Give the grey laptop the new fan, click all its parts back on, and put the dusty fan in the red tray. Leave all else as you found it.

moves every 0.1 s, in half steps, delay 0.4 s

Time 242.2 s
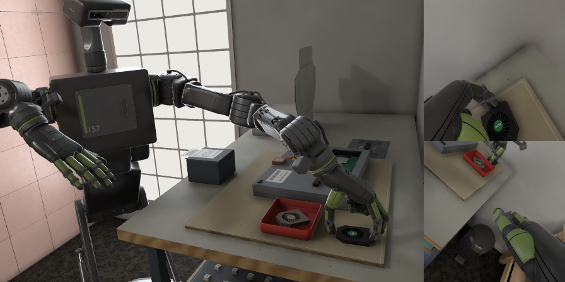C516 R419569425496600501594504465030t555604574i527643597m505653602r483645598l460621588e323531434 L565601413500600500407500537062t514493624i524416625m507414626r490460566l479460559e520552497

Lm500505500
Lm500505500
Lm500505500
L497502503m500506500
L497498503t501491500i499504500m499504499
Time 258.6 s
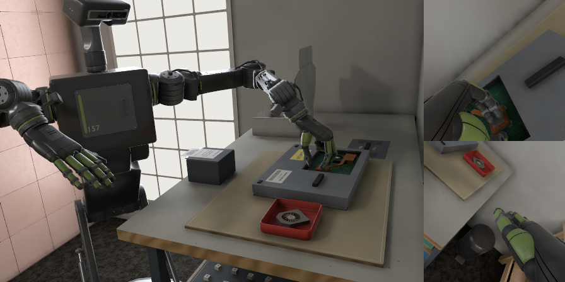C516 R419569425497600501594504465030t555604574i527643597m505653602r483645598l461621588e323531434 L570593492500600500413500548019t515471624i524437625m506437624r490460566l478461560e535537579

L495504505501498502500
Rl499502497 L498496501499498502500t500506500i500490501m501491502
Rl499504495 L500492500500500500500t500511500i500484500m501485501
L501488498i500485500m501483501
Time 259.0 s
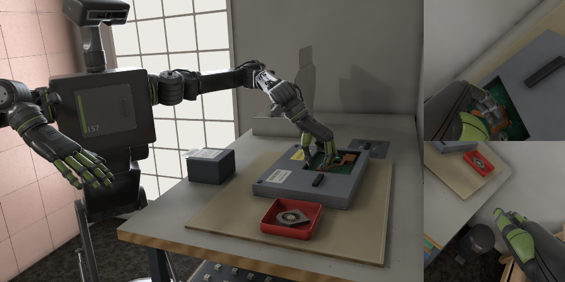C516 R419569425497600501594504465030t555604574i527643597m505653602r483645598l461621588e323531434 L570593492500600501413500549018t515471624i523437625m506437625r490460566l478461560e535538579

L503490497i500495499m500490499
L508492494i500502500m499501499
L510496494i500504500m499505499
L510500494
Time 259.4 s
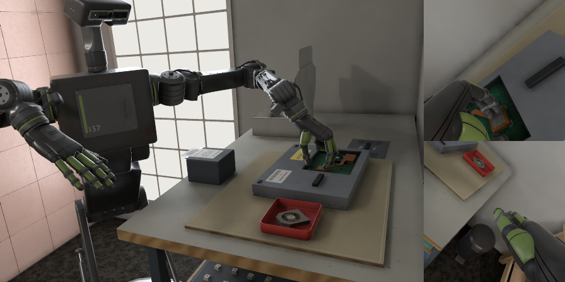C516 R419569425496600501594504465030t555604574i527643597m505653602r483645598l461620589e323531434 L570592492500600500413500549038t515478624i523425626m507425626r490460566l478461560e535537580

L507502496
L505506497
L501510498498500499500
L498514499
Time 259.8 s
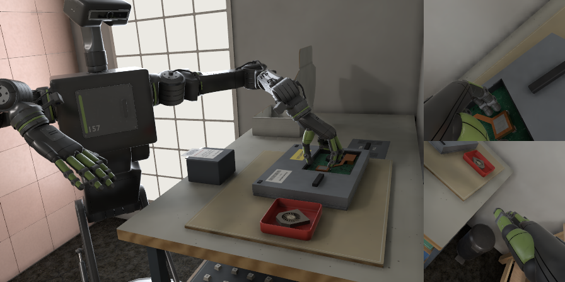C516 R419569425496600501594504465030t555604574i527643597m505653602r483645598l461620588e323531434 L571591491499600500413499549043t515482624i523424626m506422626r490460566l478461560e535538579

L498510501
L498506501t500496500i500506500m500505500
hold
L498502501t500496500i500506500m500505500
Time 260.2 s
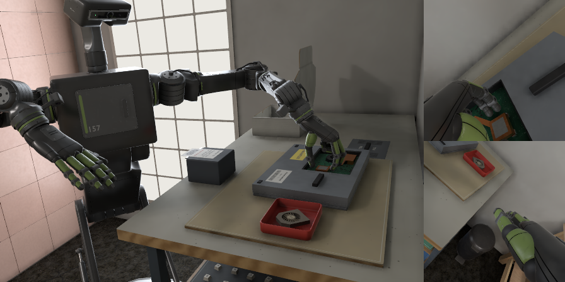C516 R419569425496600501594504465030t555604574i527643597m505653602r483645598l461620588e323531434 L573593490499600500413499549042t515482624i523425626m506424625r490460566l478461560e536539577

Lt500496500i500506500m500505500
Lt500496500i500501500m500505500
L496498501t500501500m500502500
L496498501t500493498i500506498m500503498r500500499l501500499
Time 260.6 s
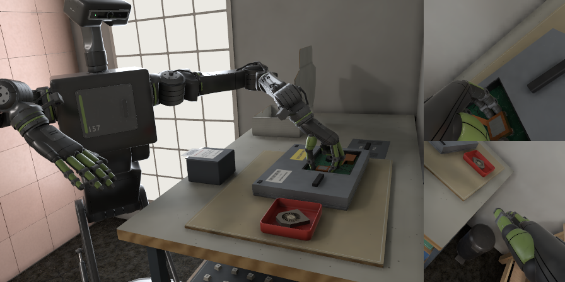C516 R419569425496600501594504465030t555604574i527643597m505653602r483645598l461621588e323531434 L573595490500600500413500549035t515479624i523430626m506428625r490460566l478461560e536539577

L496496501t501484496i499511497m500507497r500500497l501500497
L496494501t502478494i499513497m500510496
Lr500500497l501500497
L498492501i499513497m499511497r500500497l501500497
hold
Lr500500497l500500498
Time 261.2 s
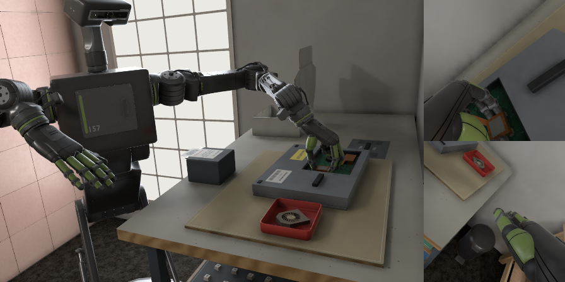C516 R419569425496600501594504465030t555604574i527643597m505653602r483645598l461621588e323531434 L573596490500600500413500549030t515476624i524432625m506431625r490460565l479461559e536539577

L496492501m500510496r500499497l500500498
hold
Lt501484496i498509498m500508497r500500498
L496494501t500495499i499503499m500503499r500501501
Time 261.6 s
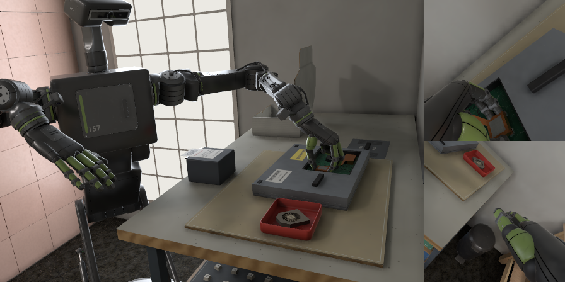C516 R419569425496600501594504465030t555604574i527643597m505653602r483645598l460621588e323531434 L573595490500600500413500549028t515476624i524432626m506432625r490460561l479461555e536539578

Rl500499500 L496496501t500501500i500499500m499499500l500500501
Lt500503500i501497500m499497500
Rl500502497 L498492501t500505500i501496500m500495500
Rl499504495 L498478499t500506500i500493499m500494499r500500503l500500503
L499460502t500495500i499506499m501505499r500500507l500500506
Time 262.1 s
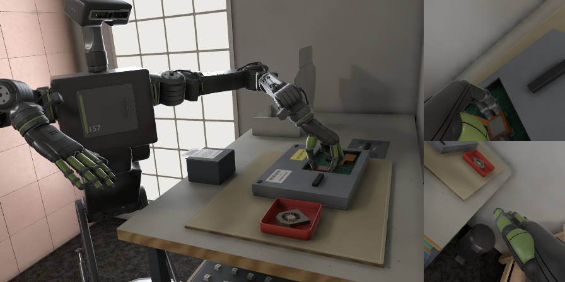C516 R419569425496600501594504465030t555604574i527643597m505653602r483645598l460621588e323531434 L573595490500600500413500549029t515476624i524432626m506431626r490460558l479461553e536539578

L505444505t500494500i499506500m501505500
L512440516m500507500
L529454535t500495500i500504500m500505500
L549472555
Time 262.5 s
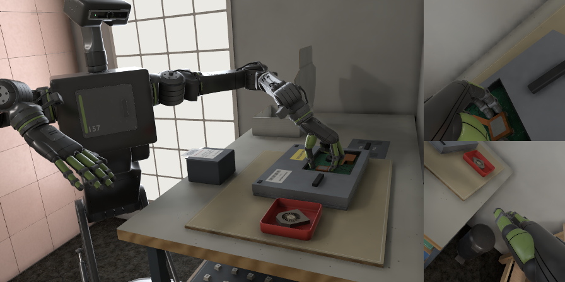C516 R419569425496600501594504465030t555604574i527643597m505653602r483645598l461620589e323531434 L573593490500600500413500549039t515481624i525427626m506426626r490460560l479461555e536538578

L561488569t500496500m500503500e483488537
L568496575501500498500t500496499i500503499m500502499r500500499l500500499e483496537
L569496578t500499500i500501500m500501500l501500500e483494531
L569496578t500494498i499503499m500503499l500500499
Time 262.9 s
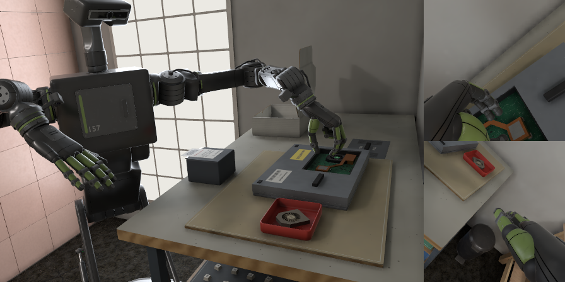C516 R419569425496600501594504465030t555604574i527643597m505653602r483645598l461620588e323531434 L576583494499600500413500549026t515474624i524433626m506433625r490460566l479461560e534537580

L571498578t501487496i499506498m500506498r500500497l500500497
L570498576t500501501i500499501m500499501r500500501l500500501
L570498576i501497501m500497501l500500501
L571496578r500500502
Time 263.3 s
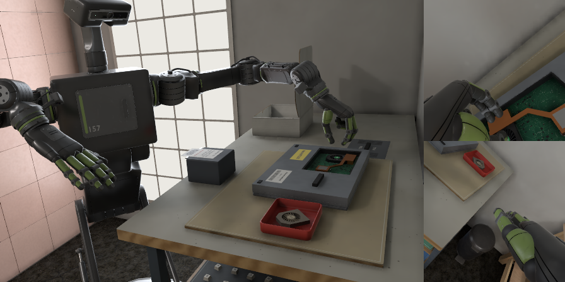C516 R419569425496600501594504465030t555604574i527643597m505653602r483645598l460620588e323531434 L589582508500600500413500549019t515470624i524436625m506436625r490460566l478461559e531535588

L570496576
L570498576
L565502570503500497500
L559510564
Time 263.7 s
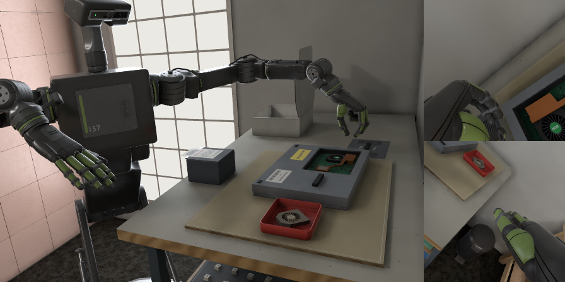C516 R419569425496600501594504465030t555604574i527643597m505653602r483645598l460621588e323531434 L606582527499600499413500549015t516467624i523437625m506437625r490460566l479461559e529533590

L543528547
L523542527
L507540512
L499530504
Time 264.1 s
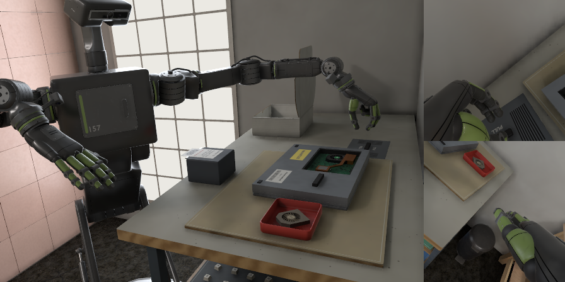C516 R419569425496600501594504465030t555604574i527643597m505653602r483645598l460621588e323532434 L621582543499600500413500549019t515470625i524436625m506436625r490460566l478461560e532535586

L498514501500500500500
hold
hold
hold
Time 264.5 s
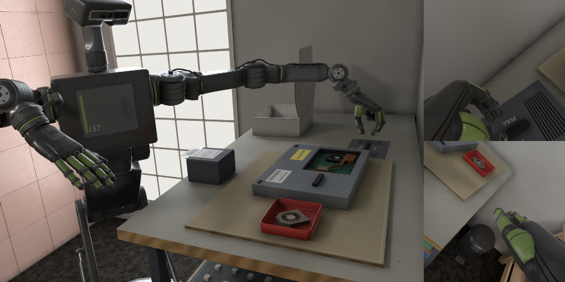C516 R419569425496600501594504465030t555604574i527643597m505653602r483645598l460621588e323532434 L628590550500600500413500549019t515470625i524436625m506436625r490460566l478461560e534538581

hold
L496506501
Rl500499500 L496516501
L498520501
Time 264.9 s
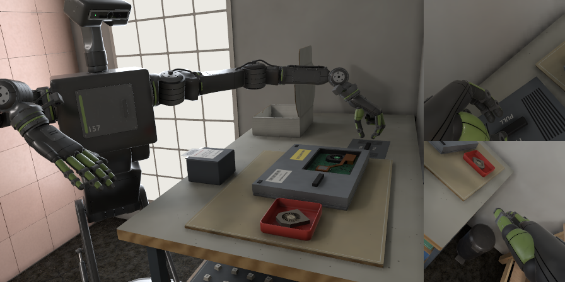C516 R419569425496600501594504465030t555604574i527643597m505653602r483645598l460621588e323531434 L628592550500600500413500549019t515470625i524436625m506436625r490460566l478461560e535538580

Rl500502497 L498520501
L498520501
L498518501
L498516499
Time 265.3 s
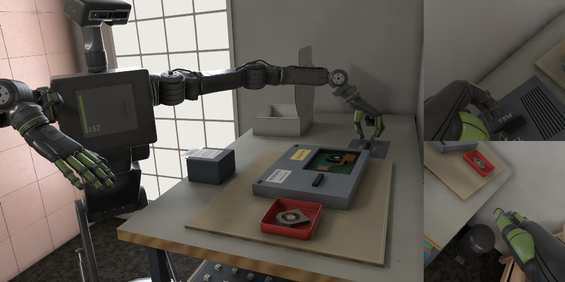C516 R419569425496600501594504465030t555604574i527643597m505653602r483645598l460620588e323532434 L627594550500600500413500549019t515470625i524436625m506436625r490460566l478461560e535538580

Rl499503496 L496514499t500494499i500504500m500505500
L496510499
L498504501t500495500i500504500m500505500
Lt500490497i499504499m500504498
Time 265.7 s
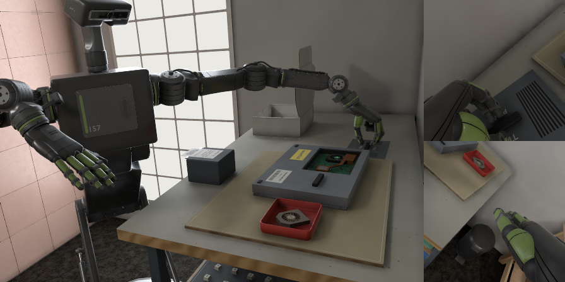C516 R419569425496600501594504465030t555604574i527643597m505653602r483645598l461620589e323532434 L628599551500600500413500549019t515470625i524436625m506436625r490460566l478461560e535539579

L498504499t503471488i497514495m499514493r500500498l501500498
L498504499500500500500t506457475i496522490m498522488r500500497
Lt506460476l501500497
Lt506461477r500500497
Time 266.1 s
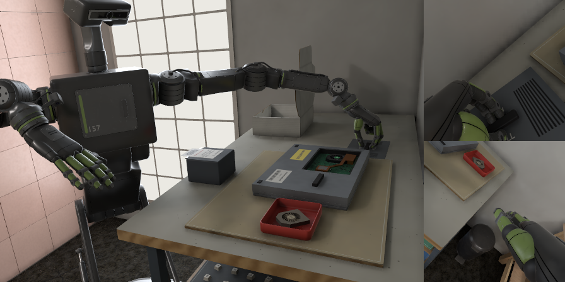C516 R419569425496600501594504465030t555604574i527643597m505653602r483645598l461621588e323532434 L627601550501600500413500549015t515468624i524438625m506438626r490460566l478461560e535539579

Lt505464479i496520491m496519490r500500497l501500497
Lt504467483i496517493m496517492r500500497
Lt503471486i497515494m496515493r500500497l500500498
L498500499t503475489i499513495m497513494r500500497l500500498
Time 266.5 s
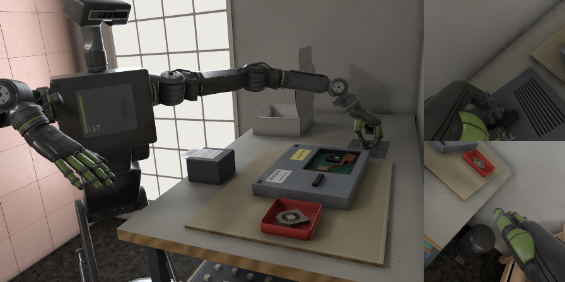C516 R419569425496600501594504465030t555604574i527643597m505653602r483645598l461621588e323531434 L628601550500600500413501549007t515463623i524440625m508440624r491460564l479461558e535539579

L498486499t503477491i499512496l500500498
L498468499t503479491i499511496m499512495r499499498l500499498
L498448501t503479491m499511495
L496436501i499511496l500499499
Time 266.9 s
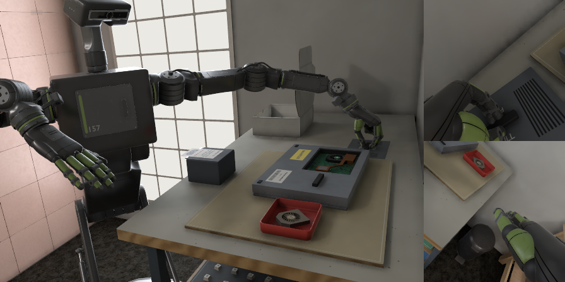C516 R419569425496600501594504465030t555604574i527643597m505653602r483645598l461621588e323531434 L628601550501600500413501549007t515463623i522440625m508440625r491461560l480461555e535539579

L495430496t502478491r500499499l500499499
L488434490t502476489i498513495m500512494
L474450474t503475489m500513494r500499499l500499499
L458466457r500498499
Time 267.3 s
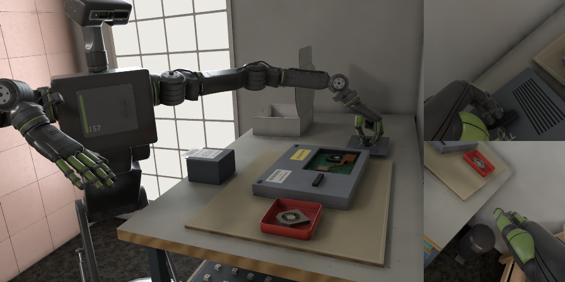C516 R420569425496600501594504465030t555604574i527643597m505653602r483645598l461621588e323531434 L628598550500600500413500549008t515463624i523440625m506440625r490460558l479460552e535538580

Rl500499501 L447482445e485494531
Rl500502497 L441492437
L437496434
L439498435
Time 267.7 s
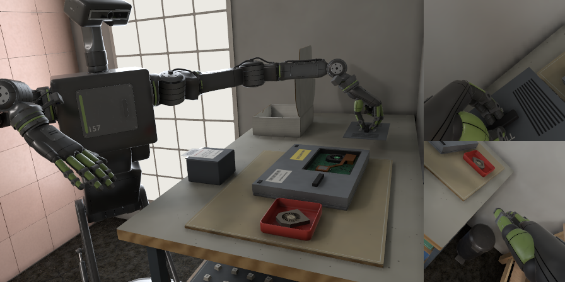C516 R419569425496600501594504465030t555604574i527643597m505653602r483645598l460621588e323532434 L625583548500600500413500549008t515463623i523440625m506440625r490459557l478459551e533536583

L439498437
L439498435
Rl499502497 L439496435
L439496437
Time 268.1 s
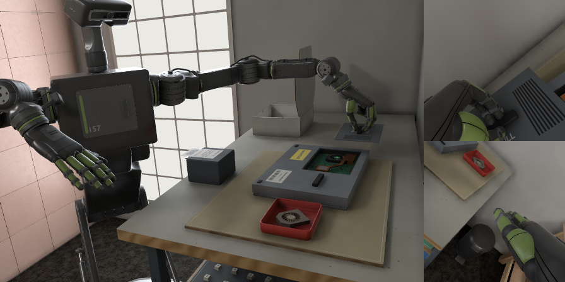C516 R419569425496600501594504465030t555604574i527643597m505653602r483645598l461620589e323532434 L614581535501600500413500549008t515463623i523440625m506440625r490457556l478458551e530534589

L441496437
L443498438t502476489
L449502446
L457506454499502502500
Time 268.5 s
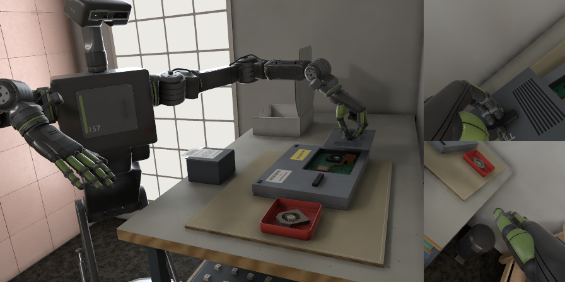C516 R419569425496600501594504465030t555604574i527643597m505653602r483645598l461621588e323532434 L601581521501600500413500549008t515463623i523440625m506440625r490457556l478458551e530533590

L469518470
L480528482
L490526493t502475489i498514495
L494520498
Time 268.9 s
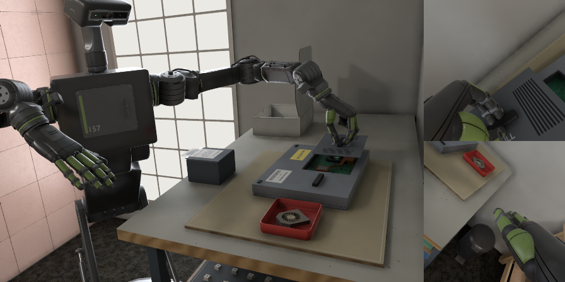C516 R419569425496600501594504465030t555604574i527643597m505653602r483645598l461620588e323532434 L590582508501600500413500549008t515463623i523440625m506440625r490457556l478458551e531534586

hold
L498500501i498513495
hold
Lt502476490m500512495
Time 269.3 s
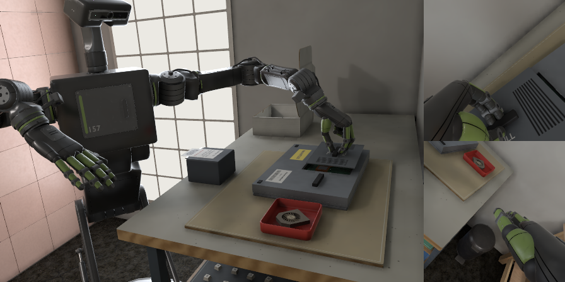C516 R419569425496600501594504465030t555604574i527643597m505653602r483645598l461620588e323532434 L586587503500600500413500549008t515463623i523440625m506440625r490457556l478458551e533535584

hold
L492502500497500497500
L486506498493502494500t502477491i499512496
L486506498t502478491i499511496
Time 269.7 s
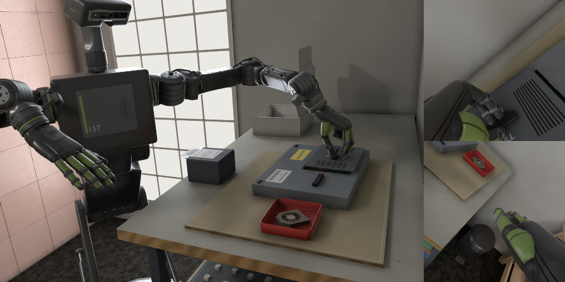C516 R419569425496600501594504465030t555604574i527643597m505653602r483645598l461621588e323532434 L586589503500600500413500549008t515463623i523440625m506440625r490457556l478458551e533535584

L492506500t502479491m499511495
L496504499t501480492i498509496
L496504501t501481493i498509497m498510496
L493504502m498510495
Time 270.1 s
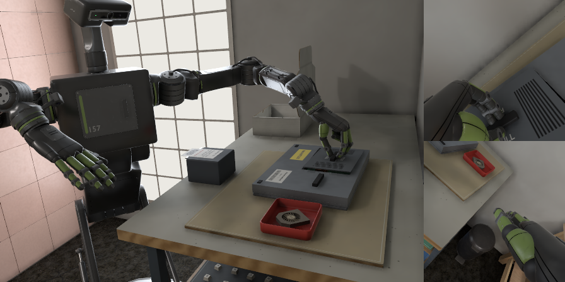C516 R419569425496600501594504465030t555604574i527643597m505653602r483645598l461621588e323532434 L584590502503600498413503550008t515464624i524440625m507440625r490457556l478458551e532535586

L493504504t502480492i498510496m499511494
L493504502501500502500
L496504501501500504500
L498504499t503476489i498514495m499514493
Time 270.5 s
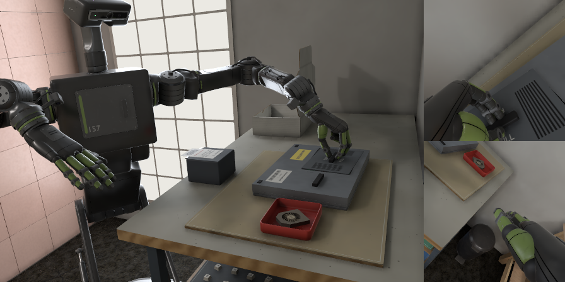C516 R419569425496600501594504465030t555604574i527643597m505653602r483645598l460621588e323532434 L584591502503600497413504550008t514463623i524440625m506439625r490457556l478458551e532535586

Lt504472487i497516494m499516492
L498504499t505471486m499517492
Rl500499500
Lm498516493
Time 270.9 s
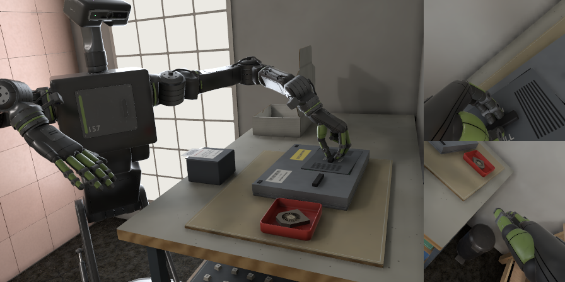C516 R419569425496600501594504465030t555604574i527643597m505653602r483645598l460621588e323532434 L583591502501600497413502550008t514463623i524440625m507439625r490457556l478458551e532534586

Rl500502497 Lt504473487i498514494m497515493
L498504499t504476489i498513495m497514494
L500500500t504477490i498512495m498513494
L504494501502498501500t504478491i498512496
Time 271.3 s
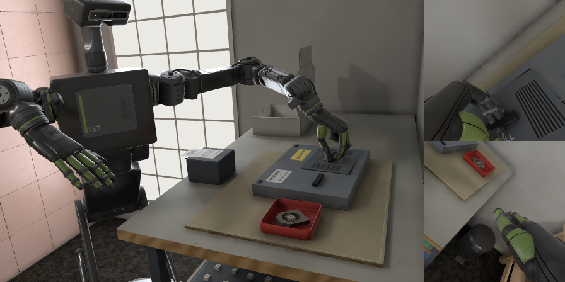C516 R419569425496600501594504465030t555604574i527643597m505653602r483645598l461620589e323532434 L583591502501600497413502550008t515463623i523440625m508440625r490457556l478458551e532535586

Rl499503496 L510492503504498501500
L512492503504498501500t503477490
L510492503i499510496m498511495
Lt502478491m498509496
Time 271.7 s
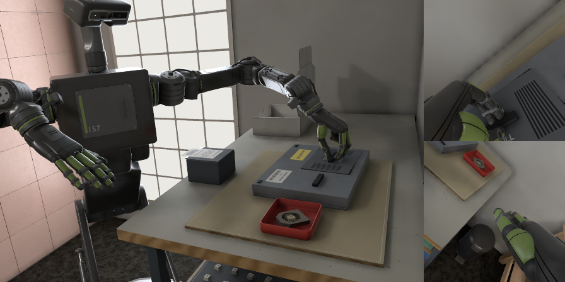C516 R419569425496600501594504465030t555604574i527643597m505653602r483645598l461620589e323532434 L584591502501600498413502550008t515463623i523440625m507440625r490457556l478458551e532535586

Lt502479492i499509497
hold
Li498508497m500509496
hold
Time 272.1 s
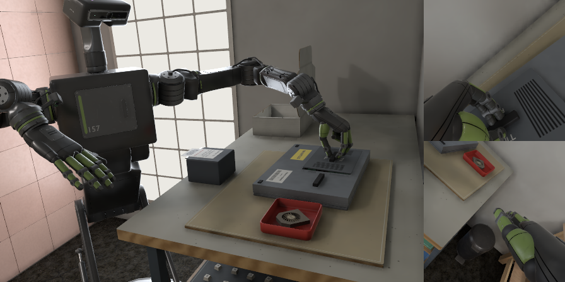C516 R419569425496600501594504465030t555604574i527643597m505653602r483645598l461621588e323532434 L584590502499600500413500549008t516464624i524441625m506441625r490457556l478458551e532535584

hold
L505498505497502495500
L507498506494504492500t501478491i498510496
L503500505496502493500
L501504502
L502504501t501476490i498511496m499510495
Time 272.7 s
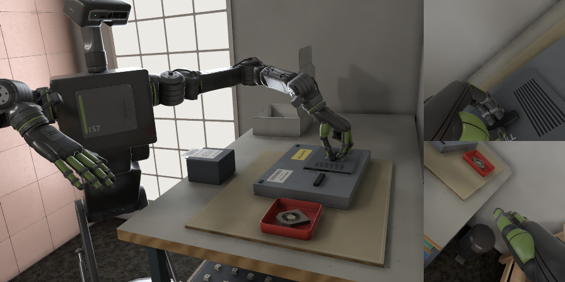C516 R419569425496600501594504465030t555604574i527643597m505653602r483645598l461621588e323532434 L585590502500600500413500549008t516464624i524440625m506441625r490457556l478458551e532535584

L498502499
L495500503502500501500m500511495
L492502506
L494500507502500501500t502476490i498512496
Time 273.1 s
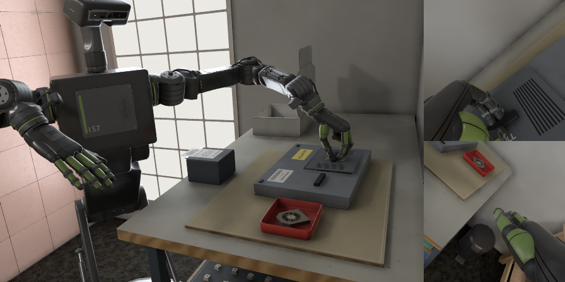C516 R419569425496600501594504465030t555604574i527643597m505653602r483645598l461621588e323532434 L586591502504600497414505551008t515464624i524440625m506441625r490457556l478458551e532535586

L496502505t502477490
L501502502502500501500
Rl500499501 L502502501t501478491i497511496
Rl500502497
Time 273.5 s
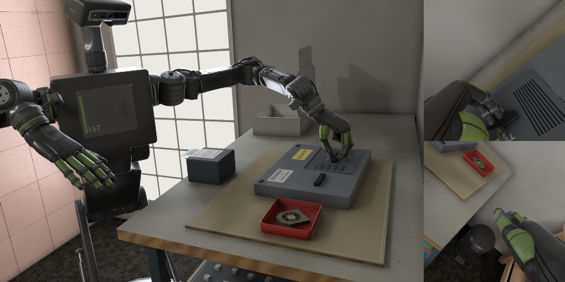C516 R419569425496600501594504465030t555604574i527643597m505653602r483645598l461621588e323532434 L585591502504600498414504551008t515464623i524440625m506440625r490457556l478458551e532535586

L500502500t501479492i498510496m499510495
Lt501480492
hold
Rl499502497 Lt501479492
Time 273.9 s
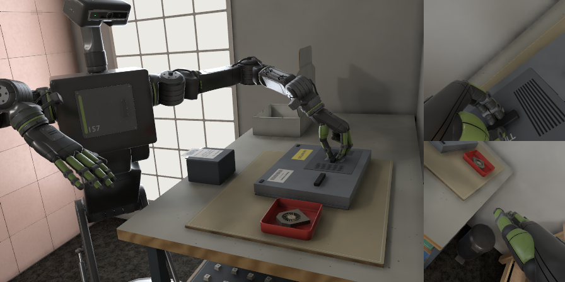C516 R419569425496600501594504465030t555604574i527643597m505653602r483645598l461621588e323532434 L585591503503600499414503551008t516464624i524440625m507441625r490457556l478458551e532535586

L502496501t501478491i498511496m499511495
L504492499501498502500
L508488500501498502500
L510488501501498502500
L508490500
L506492500500500500500
Lt501478492i498509497m499509496
